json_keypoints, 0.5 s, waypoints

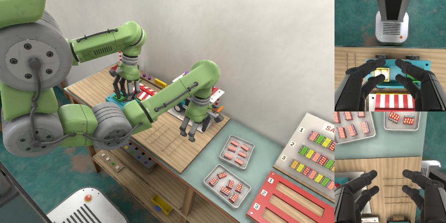R 463 -323 124, 0 0 -100, -100 -1 0, 50, tips 19 -33 147, 18 33 147, -18 33 147, -18 -33 147. L 402 -8 143, -27 -1 -96, -2 100 0, 18, tips 18 17 146, 18 -17 146, -18 -18 146, -18 19 147. Base. Camera -24 -585 732, 56 46 -69, 66 -75 4
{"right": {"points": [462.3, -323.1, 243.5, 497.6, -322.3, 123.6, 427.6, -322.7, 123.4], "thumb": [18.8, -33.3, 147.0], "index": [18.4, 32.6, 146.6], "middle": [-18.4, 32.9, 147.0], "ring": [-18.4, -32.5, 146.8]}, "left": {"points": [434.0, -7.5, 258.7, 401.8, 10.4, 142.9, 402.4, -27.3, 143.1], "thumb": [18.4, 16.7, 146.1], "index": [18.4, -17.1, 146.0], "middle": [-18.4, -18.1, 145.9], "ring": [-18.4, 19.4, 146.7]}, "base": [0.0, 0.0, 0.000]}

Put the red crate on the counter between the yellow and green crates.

{"right": {"points": [462.4, -322.0, 243.6, 497.8, -321.5, 123.7, 427.8, -321.9, 123.5], "index": [18.4, 32.7, 146.5], "middle": [-18.4, 33.0, 146.9], "ring": [-18.4, -32.6, 146.8]}, "left": {"points": [473.8, 172.0, 256.2, 472.4, 190.1, 136.2, 472.7, 154.5, 136.1], "thumb": [18.4, 15.9, 146.7], "index": [18.4, -15.7, 146.6], "middle": [-18.4, -15.7, 147.0], "ring": [-18.4, 16.2, 146.5]}}
